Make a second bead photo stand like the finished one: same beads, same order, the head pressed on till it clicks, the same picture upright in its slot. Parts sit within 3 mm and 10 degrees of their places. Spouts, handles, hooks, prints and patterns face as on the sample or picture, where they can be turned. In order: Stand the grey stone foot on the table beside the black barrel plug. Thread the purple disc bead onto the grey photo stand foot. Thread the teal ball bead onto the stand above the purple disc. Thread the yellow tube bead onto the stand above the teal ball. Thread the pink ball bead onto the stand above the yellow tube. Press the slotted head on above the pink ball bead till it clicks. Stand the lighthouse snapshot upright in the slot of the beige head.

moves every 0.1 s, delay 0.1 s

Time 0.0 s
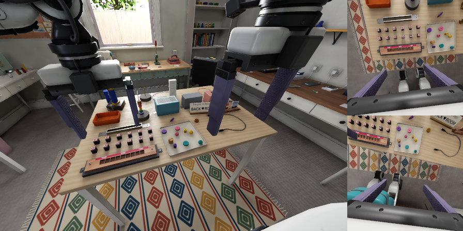C537 R536543300500600499594501534128e606486274 L456557311500600500594500534128e404502259 E480537

hold
E510500
E535501
E565502
E587503
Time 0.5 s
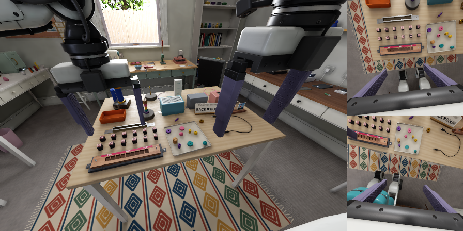C537 R545543295500600499597501522128e611485260 L466557315500600500597500523128e408502270 E487537

E589503
E569503
hold
hold
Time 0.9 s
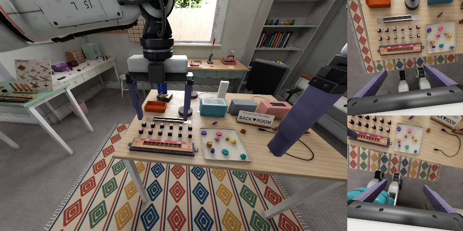C538 R563543277499600499600501491128e615485224 L495557322500600500600500491128e425502297 E505538

hold
hold
hold
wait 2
B501500497
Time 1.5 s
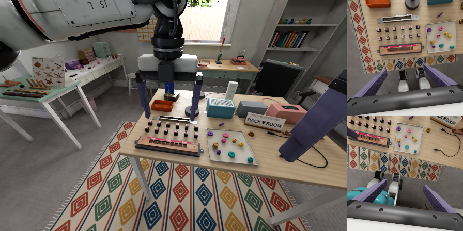C538 R564543276499600499599501489128e615485221 L497557322500600500599500489128e427502298 E506538

B504500490
B508500479
B512500467
R501500500 L501500500 B515499456
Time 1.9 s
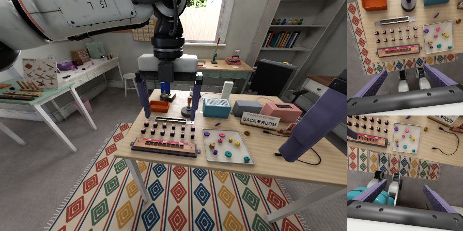C538 R564543276499600500599501489128e615485221 L497557322500600500599500489128e427502298 E506538

L501500500 B519499446
B522499439
B524499433
L501500500 B525498428
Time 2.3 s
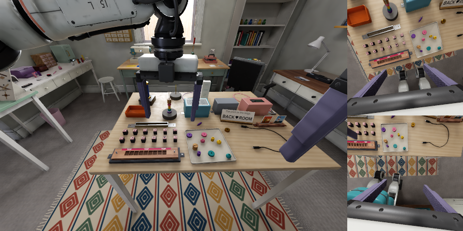C538 R564543276499600500599501489128e615485221 L497557322500600500599500489128e427502298 E506538

R501500499 B527498424
B527498422
B527498422
L500500500 B527498425
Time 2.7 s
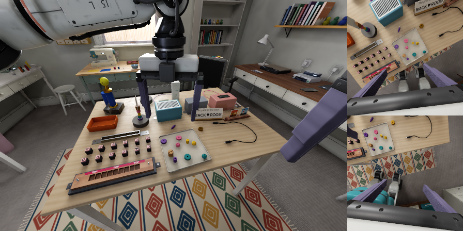C538 R565543276499600500599501489128e615485221 L498557322500600500599500489128e427502298 E506538

B525498429
B523498434
B521499441
B518499449
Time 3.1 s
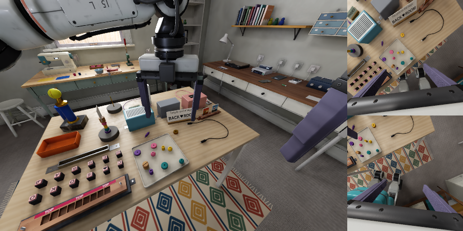C538 R565543276499600500599501489128e615486221 L498557322500600500599500489128e427502298 E506538

R499500500 L499500500 B514500459
R499500500 B511500469
B507500480
L499500500
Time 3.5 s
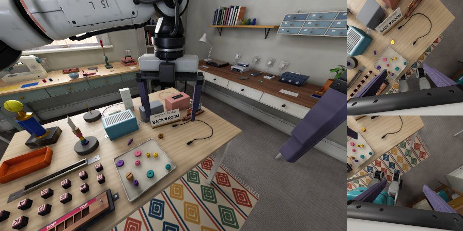C538 R564543276499600499599501489128e615485221 L498557322500600500599500489128e427502298 E506538

R500500500 L499500500
hold
hold
L500500500
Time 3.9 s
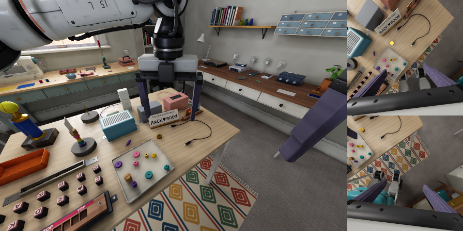C538 R564543276499600499599501489128e615485221 L497557322500600500599500489128e427502298 E506538

hold
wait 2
L495501503501499500460
L488502507502497500460
L477503513503494500460
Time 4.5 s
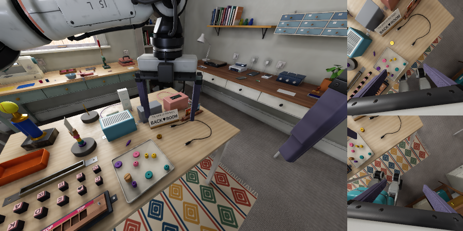C538 R564543276499600499599501489128e615485221 L496557323500600501599500490128e425502298 E506538

L466504519505492500500
L458505523507490500460
L454505525507489500460
L453505526507488501466e467504487
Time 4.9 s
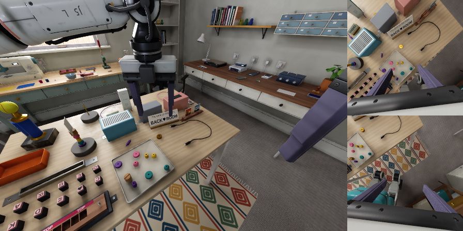C538 R564543276499600499599501489128e615485221 L480559331500600509600500503069e411505295 E506538

L453506527508488501500e470504486
L453505527508488502500e473506487
L452505526507488502500e475508488
L452505526507489502500e477508488
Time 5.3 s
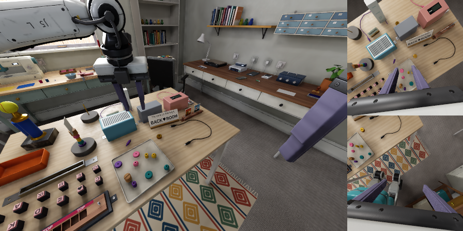C538 R564543276499600499599501489128e615485221 L460561343496598520598500521045e398507289 E506538

L451505526507489503500e480508489
L451505526508488503500e483508490
L452505526507488503500e485508491
L452505525507488504500e488506492
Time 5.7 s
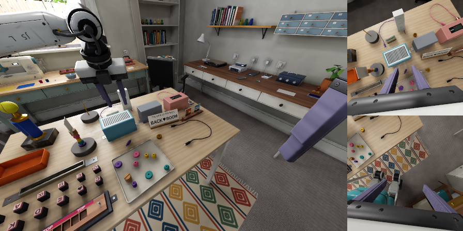C538 R564543276499600499599501489128e615485221 L438564355488595529592500538045e390511285 E506538

L451505525507488504500
L451505526507489504500
L451505525507489504500
L451505525507488505500
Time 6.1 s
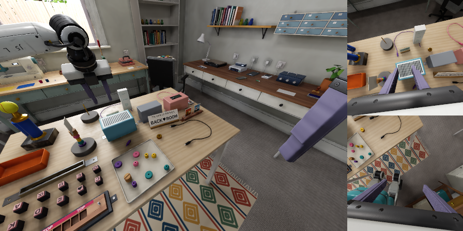C538 R564543276499600499599501489128e615485221 L417566366478591535585500553045e386514283 E506538

L451504525506488505500
L452505525506489505500
L452507524506489505500
L456513523505490505500
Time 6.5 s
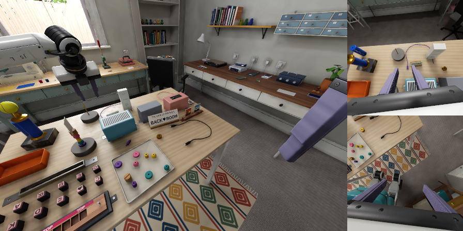C538 R564543276499600500599501489128e615485221 L395568377465586538574500568045e387518284 E506538

L461518522504492504500
L468524520503494503500e507509509
L475527517502496503500
L482529514
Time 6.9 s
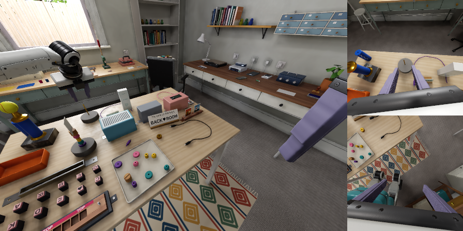C538 R564543276499600500599501489128e615485221 L379577386456582537565500576045e390522289 E506538

L486530512
L490524509501500500500
L494515506
L498507502
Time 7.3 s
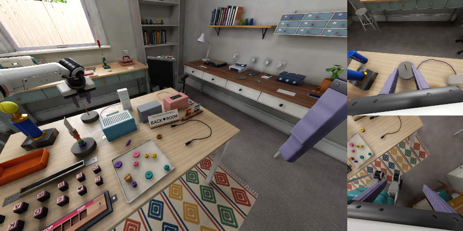C538 R564543276499600499599501489128e615485221 L373589391455581537564500576045e392527292 E506538

L500502501
hold
hold
L499503501500500500494
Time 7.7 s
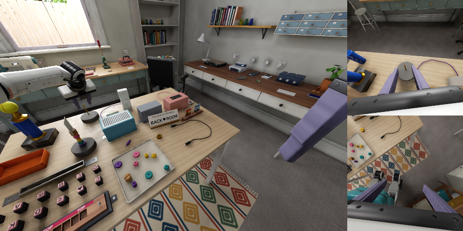C538 R564543276499600499599501489128e615485221 L372590391455581538565500576045e392528292 E506538

L498507502
L495512505
L493515507
L492515507
